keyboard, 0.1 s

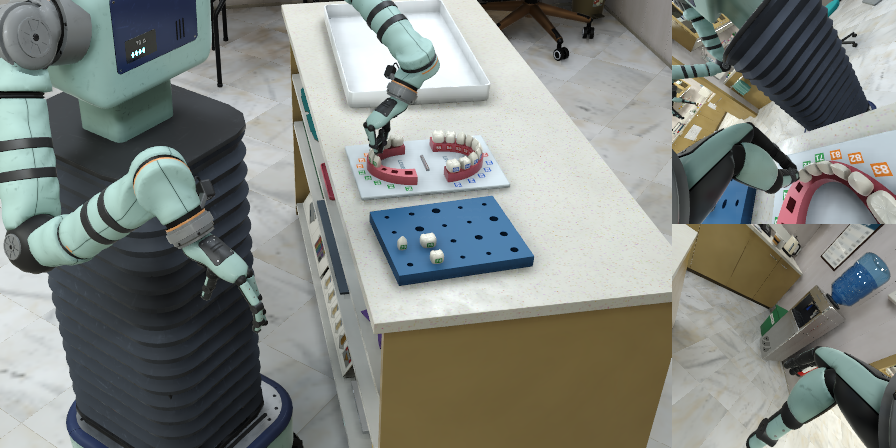R -146 794 950, -1 100 0, 81 1 -59, 81, tips 13 -10 103, 18 89 104, 3 90 105. L 82 927 1615, 0 100 1, 74 0 67, 0, tips 13 -32 104, 15 -39 104, 6 -37 55. Base. Camera 999, 0 57 82, 100 0 0

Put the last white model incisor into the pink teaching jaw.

L> d2 r5 s17 q4 thumb 0 4 1 index -1 -5 2 middle 0 0 3
